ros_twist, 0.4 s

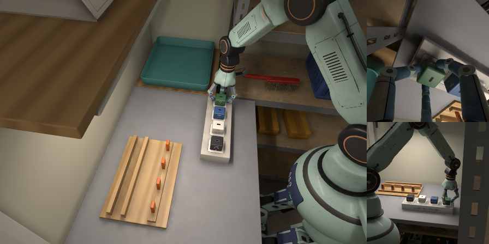R 349 -348 869, 2 7 -100, -1 100 7, 42, tips 0 -23 143, 29 11 145, -31 11 146. Base. Camera 398 439 1597, 9 -64 -76, -99 -17 2

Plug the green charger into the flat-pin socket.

twist: {linear: {x: 0.049, y: 0.072, z: 0.121}, angular: {x: -0.17, y: -0.14, z: 0.00}}
gripper: {position: 0.066}
thumb: {thumb_x: 0.000, thumb_y: -0.040, thumb_z: 0.008}
index: {index_x: 0.016, index_y: 0.022, index_z: 0.003}
middle: {middle_x: -0.014, middle_y: 0.020, middle_z: 0.004}
cmd_vel: {linear: {x: 0.000, y: 0.000}, angular: {z: 0.000}}
